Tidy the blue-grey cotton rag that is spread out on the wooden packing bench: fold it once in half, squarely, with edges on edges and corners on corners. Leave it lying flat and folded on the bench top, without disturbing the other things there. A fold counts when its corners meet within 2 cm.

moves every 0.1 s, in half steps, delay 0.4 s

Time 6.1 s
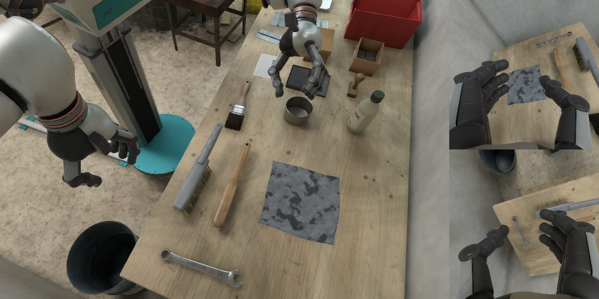C559 R451608306500600500555500583048t500467645i523532646m500532646r477532646e373529327 L541612352484544412418544537048t500534645i523468647m500468647r477468647e542558484

L423564515504538493500e498544479
L419536520494550477500e498532485
L422504523481564459500e498522487
L433482530468578445500e499514496
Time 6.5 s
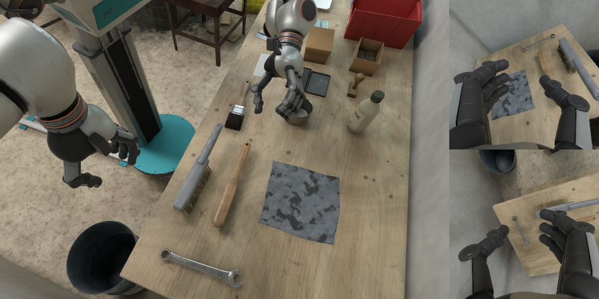C559 R451608306500600500555500583048t500467645i523532646m500532646r477532646e373529327 L527627351468545417424541551048t500534645i523468647m500468647r477468647e543569479

L449476539463584435500e500506500
L468486547461584432500e500502500
L485502550467580434500e500502500
L506514552474576434500e500502500
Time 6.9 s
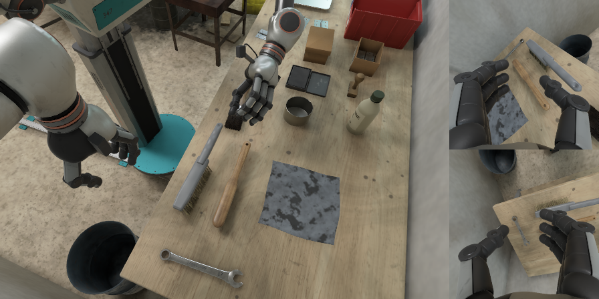C559 R451608306500600500555500583048t500467645i523532646m500532646r477532646e373529327 L510630357446549431469564570048t500534645i523468647m500468647r477468647e542574477

L524524553479572436500e499504496
L541528552486568440500e500502500
L554530549494562442500e499500498
L564528544497556445500e499500498
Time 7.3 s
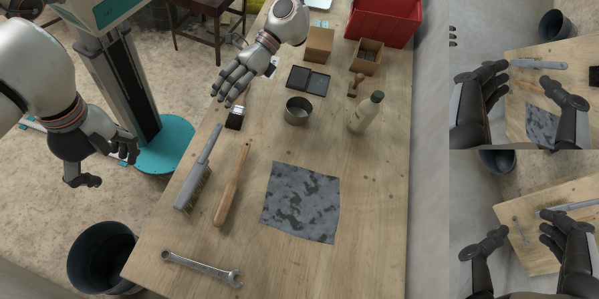C559 R451608306500600500555500583048t500467645i523532646m500532646r477532646e373529327 L506631368440564453544576548048t500534645i523468647m500468647r477468647e543575478

L571524542502548451500e499496498
L576520541507542454500e499494498
L575514537510538457500e498496499
L571508533511532464500e499496498
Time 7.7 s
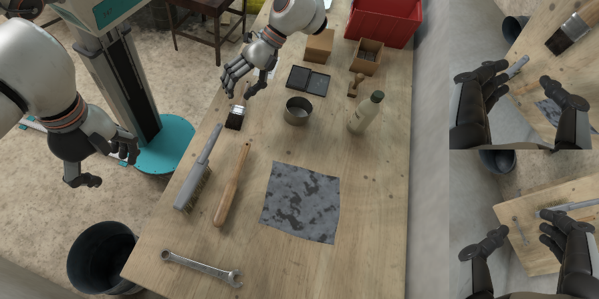C559 R451608306500600500555500583048t500467645i523532646m500532646r477532646e373529327 L517638379455585473586549512048t500534645i523468647m500468647r477468647e543576478

L566504530511526468500e499500496
L561500526510522472500e499498496
L551500523511518476500e499498498
L542496521509514482500e499498496
